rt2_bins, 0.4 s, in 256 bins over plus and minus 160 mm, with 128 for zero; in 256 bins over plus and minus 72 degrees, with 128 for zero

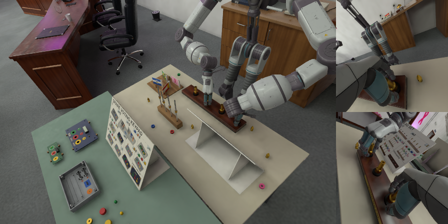R 481 115 58, 2 -3 -100, 77 63 0, 41, tips 21 26 153, 33 87 154, 9 88 154. L 477 362 58, 0 1 -100, 86 51 0, 40, tips 22 -27 153, 34 -88 155, 10 -87 155. Base. Camera 1160 815 1017, -31 -61 -73, -80 58 -14

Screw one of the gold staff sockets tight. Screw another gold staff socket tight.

0 128 128 127 128 129 192 171 128 128 128 128 128 128 128 128 128 129 128 129 128 128 192 169 128 128 128 128 128 128 127 129 128 128 128 128
